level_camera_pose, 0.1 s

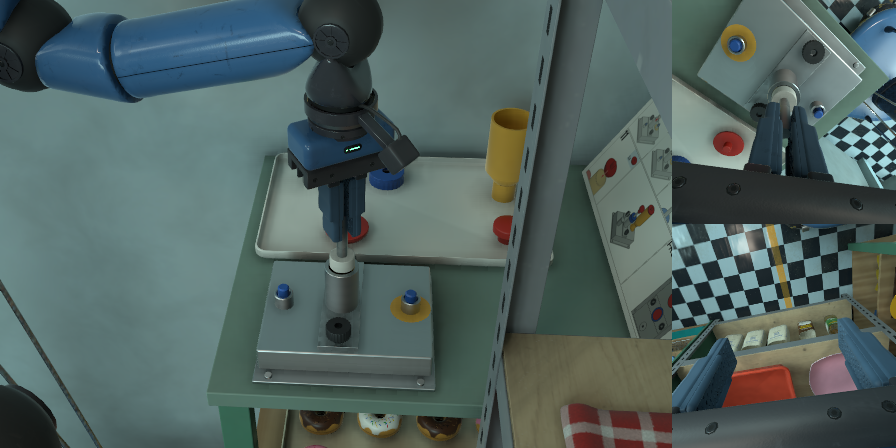R -160 520 208, 0 100 0, 9 0 100, 94. L 1 527 670, 0 100 0, -90 0 -43, 11. Base. Camera 682, -1 62 79, 100 1 0
R460630302500600500509500600094 L500632418500600500410500457011 B500500500

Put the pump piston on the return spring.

L500633418500600500410500457000
